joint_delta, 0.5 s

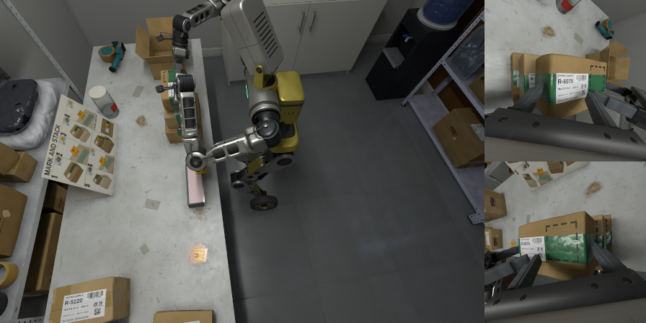R joints 127 61 -106 114 118 -65 42, 427 -159 309, 27 48 -84, 22 -88 -43, 95. L joints 71 12 -42 112 67 -101 79, 419 -42 312, 32 -55 -77, -13 -83 54, 81. Torso joints 340. Base. Camera 222 758 1138, -7 -47 -88, -100 8 3

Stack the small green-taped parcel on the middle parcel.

R479509499514499529492496 L472505494516486530494497
